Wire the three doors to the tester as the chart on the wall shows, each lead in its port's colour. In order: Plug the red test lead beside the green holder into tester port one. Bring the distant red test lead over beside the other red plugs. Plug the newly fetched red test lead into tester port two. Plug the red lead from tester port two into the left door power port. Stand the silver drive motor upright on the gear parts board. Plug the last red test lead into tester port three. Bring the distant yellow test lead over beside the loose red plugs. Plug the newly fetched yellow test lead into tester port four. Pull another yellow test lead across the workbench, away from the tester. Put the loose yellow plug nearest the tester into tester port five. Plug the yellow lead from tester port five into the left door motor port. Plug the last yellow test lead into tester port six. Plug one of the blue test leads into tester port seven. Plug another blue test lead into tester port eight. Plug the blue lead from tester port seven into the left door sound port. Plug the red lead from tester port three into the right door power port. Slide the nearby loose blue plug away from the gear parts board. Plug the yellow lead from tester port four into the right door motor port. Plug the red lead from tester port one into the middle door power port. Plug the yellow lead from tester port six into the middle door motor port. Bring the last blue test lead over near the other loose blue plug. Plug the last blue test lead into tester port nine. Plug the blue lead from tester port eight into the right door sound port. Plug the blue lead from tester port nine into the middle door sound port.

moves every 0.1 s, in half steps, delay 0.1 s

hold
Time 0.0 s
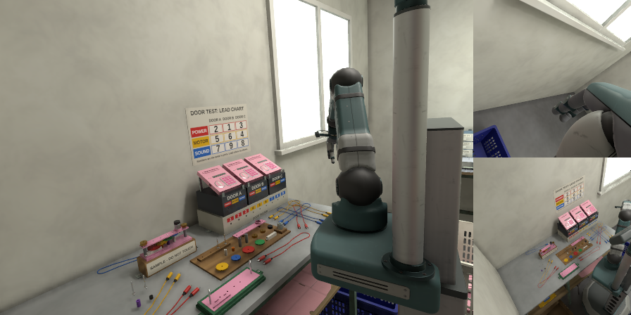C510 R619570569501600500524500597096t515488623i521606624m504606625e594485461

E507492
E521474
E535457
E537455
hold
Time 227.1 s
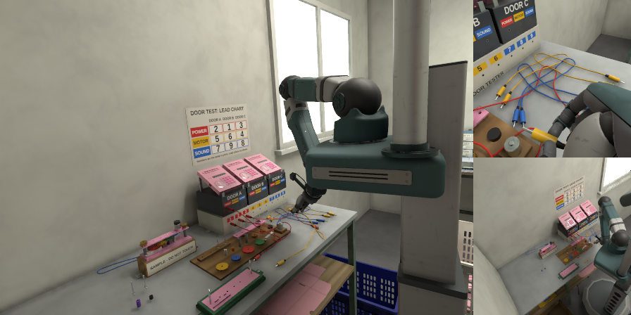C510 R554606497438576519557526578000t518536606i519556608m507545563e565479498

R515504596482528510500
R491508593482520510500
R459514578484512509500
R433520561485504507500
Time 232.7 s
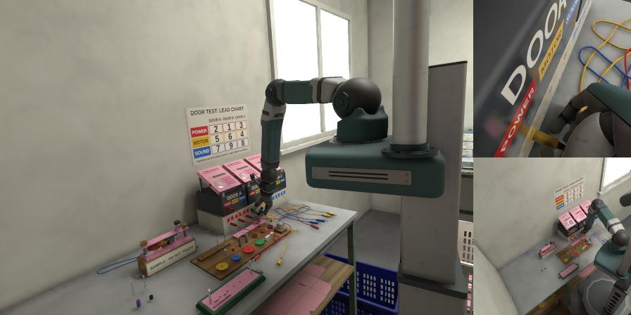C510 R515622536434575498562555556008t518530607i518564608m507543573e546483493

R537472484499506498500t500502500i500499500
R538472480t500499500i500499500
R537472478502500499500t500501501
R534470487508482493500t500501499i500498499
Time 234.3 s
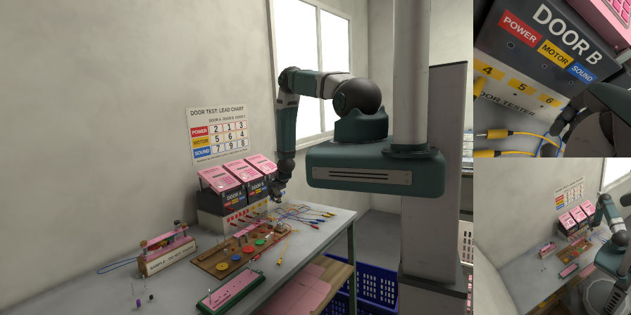C510 R542619546514599509451500587005t517533607i518561608m507543574e558481497

R508546509513474481500
R505522503508488491500
hold
hold
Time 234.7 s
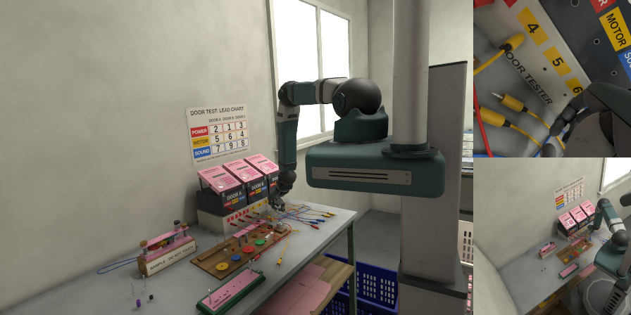C510 R544625547521596517441499580005t517533607i518561608m507543574e558488498

R499500498500500500500
hold
R500500500
R496504498500502503500
R488510495500504506500
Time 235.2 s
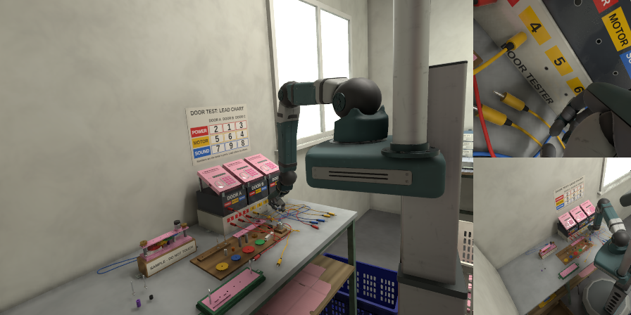C510 R543626547521596517441499581005t517533607i518561608m507543574e558488498

R482520492498504507500
R481528490498504507500
R486528493500504506500
R495522497
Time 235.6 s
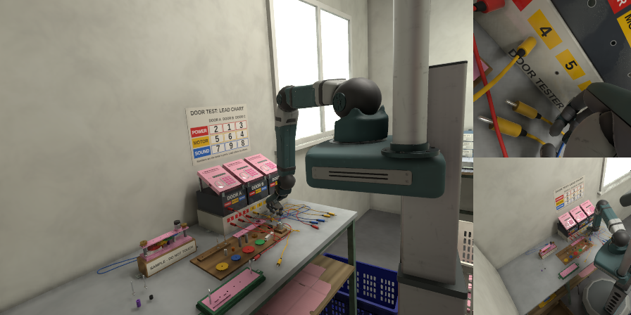C510 R540630545517597515443497582005t517533607i518561608m507543574e556493498

R497514500
R499510498
Ri500501500
R500508497t501499500
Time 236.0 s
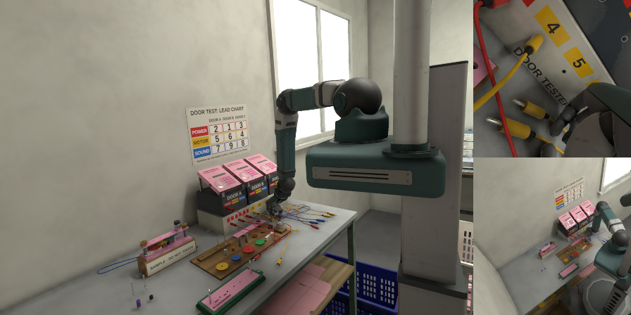C510 R539632545516597516444496583004t517533606i518561607m507543574e556495498

hold
hold
Rt501499501
Ri499501502
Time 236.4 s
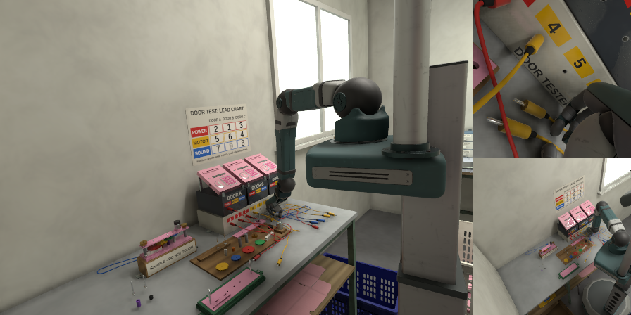C510 R539632545516597516444496583004t517533605i518561607m507543574e556495498

Rt501503501i500497501
Rt501504501i500496501
hold
Ri500496501
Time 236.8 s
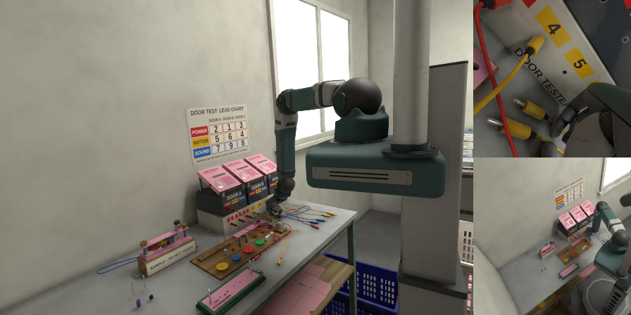C510 R539632545516597516444496583000t517536606i518558607m507543574e556495498

Ri500496501
Rt500502501i500496501
Rt500497501i500496501
Ri500496500
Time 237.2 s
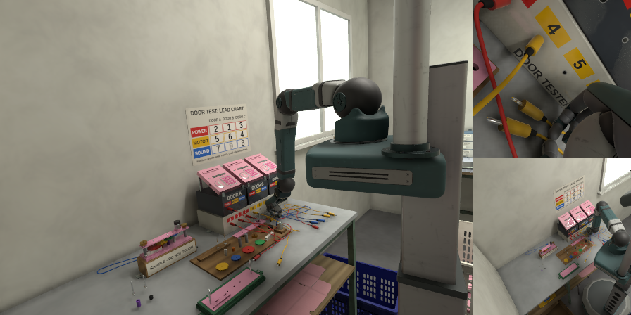C510 R539632545516597516444496583000t517538606i519554607m507543574e556495498

Ri500496500
Ri500496500
hold
Rt500499500i500499500
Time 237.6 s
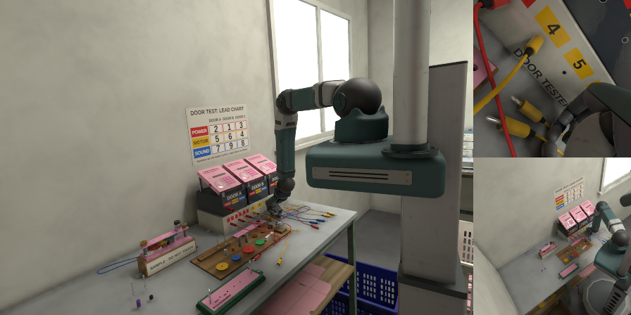C510 R539632546516597516444496583000t517535606i519550607m507543574e556495498

Rt500503500i500499500m500500499
Rt501504499i501498499m500500497
hold
Rm500500497
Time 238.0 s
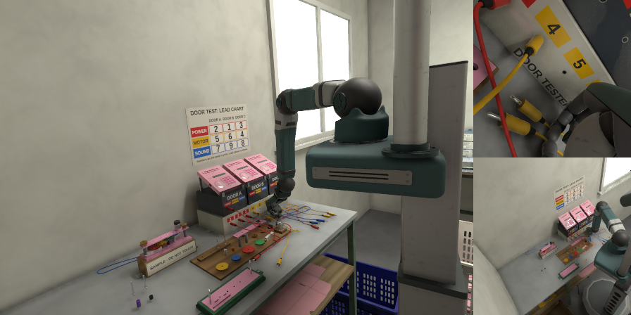C510 R539632546516597516444496583000t518537606i520550607m507543571e556495498

Rm500500497
Rm500500497
Rm500500497
Rm500500497
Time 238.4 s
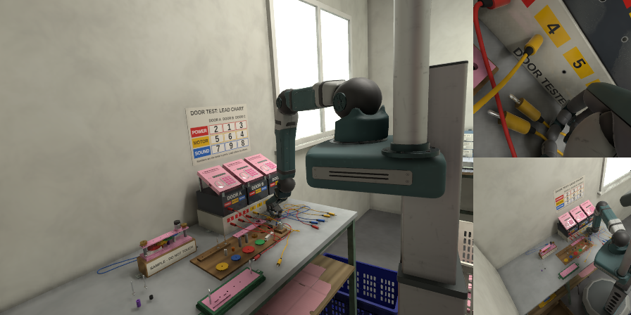C510 R539632546516597516444496583000t518537606i520550607m507543568e556495498

R503506497m500500497
R502502496m500501498
R502494496t500503499
R503484497i500497499m500501499
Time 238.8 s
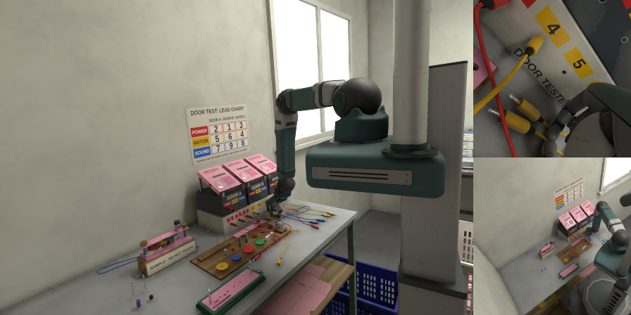C510 R539631545517597515444496583000t518537606i520550607m507544565e556494498

R502474499
R500468500t500502499i499498499m500500501
R500470500i500498499m500500502
R501480502
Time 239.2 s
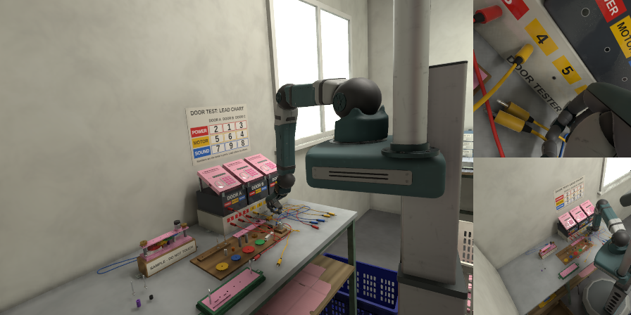C510 R539625545517597516444496582000t517537606i520550607m507544566e556488498

Rm500500502
hold
hold
hold
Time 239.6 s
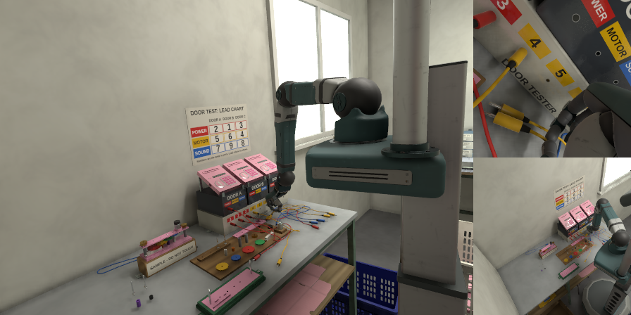C510 R540625545517597515444497583000t518537606i520550607m507544567e556487498

R504484499500502500500
R510468496498504501500
R522458486498510504500
R532458472497516508500
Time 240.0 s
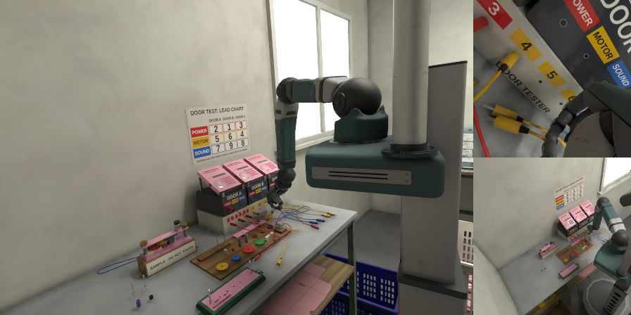C510 R542619544516598514446496584000t518537606i520550607m507544567e557482497

R540466457492526515500
R542478448490536522500
R544490441491546529500t500503499
R541500435491552535500i500497499
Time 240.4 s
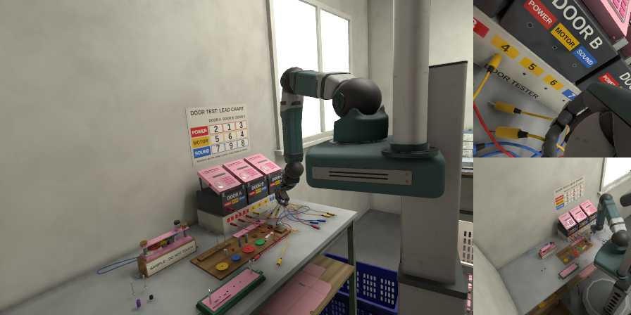C510 R550614533503600506470495595000t518537606i520550607m507544567e562475497

R540508436492556539500i500497498m500500499
R540516439494556539500
R539528445499552538500
R536536453503546534500i500498499
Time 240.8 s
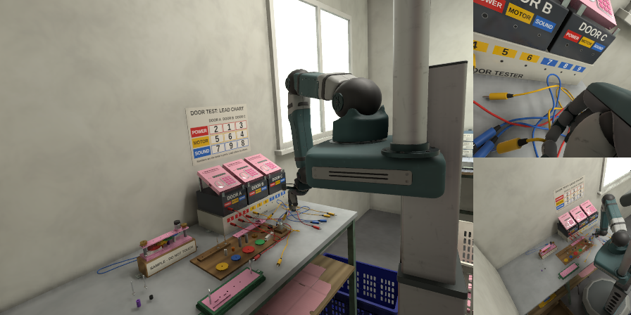C510 R556617520477597506510496599000t517537606i519550607m507544567e567480499

R532538464505538527500m500500501
R529538475503526519500
R525542483502516509500
R523542490500508503500
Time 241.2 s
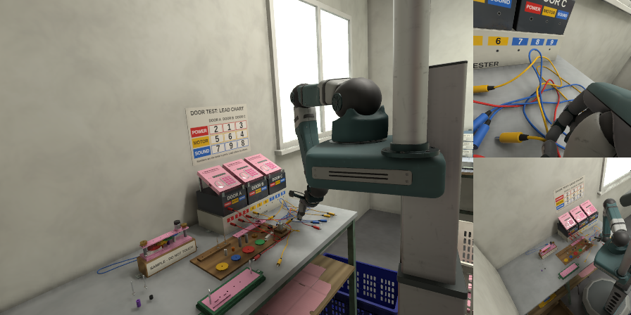C510 R562626514465592515532497595000t517537606i519550608m507544567e571494502

R519534494500506500500
R514524498
R509514498
hold
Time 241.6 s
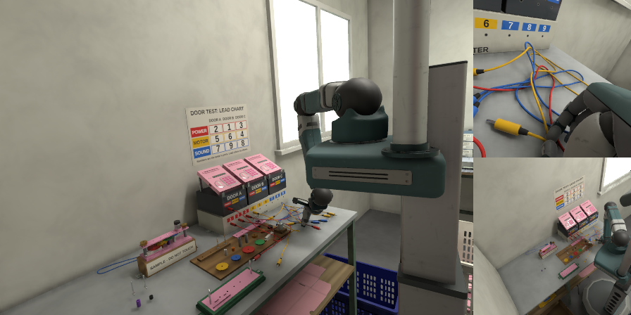C510 R565631514465592516534497594000t517537606i519550608m507544567e574500502

hold
hold
hold
Rt500501499i500500499m500500502
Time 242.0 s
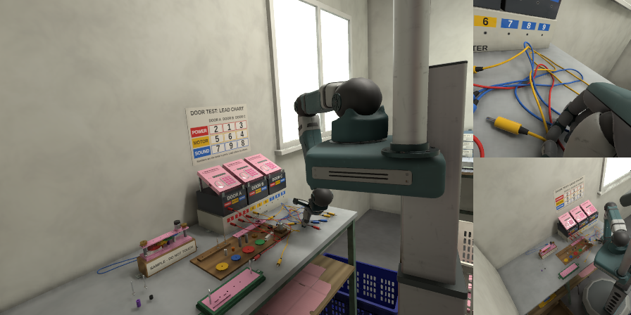C510 R565631514465592516534496594000t517537606i519550608m507544568e574500502

Rt500496500i499508500m500499503
Rt500492501i498515500m499500505
Rt500491500i498515500m499500505
Rt500494500i499509500m500500502
